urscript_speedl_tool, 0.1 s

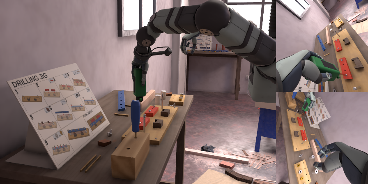R 262 146 1486, 0 100 0, -97 0 -24, 22, tips 13 22 105, 20 57 106, 6 56 106, -8 34 55. L 15 221 1101, -1 100 0, 24 1 -97, 36, tips 11 -13 104, 16 -61 105, 3 -61 105, -11 -61 102. Base. Camera 432, 0 23 97, 100 0 0

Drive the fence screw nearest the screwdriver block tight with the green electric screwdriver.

speedl(in_tool([0.000, 0.000, 0.000, 0.00, 0.00, 0.00]), a=5) # right
rq_move(187) # right
set_thumb([0.000, 0.000, 0.000]) # right
set_index([0.000, 0.000, 0.000]) # right
set_middle([0.000, 0.000, 0.000]) # right
set_ring([0.000, 0.000, 0.000]) # right
speedl(in_tool([-0.003, 0.000, 0.008, 0.00, 0.00, 0.00]), a=5) # left
rq_move(189) # left
set_thumb([0.000, 0.000, 0.000]) # left
set_index([0.000, 0.000, 0.000]) # left
set_middle([0.000, 0.000, 0.000]) # left
set_ring([0.000, 0.000, 0.000]) # left
set_base([0.000, 0.000, 0.00])
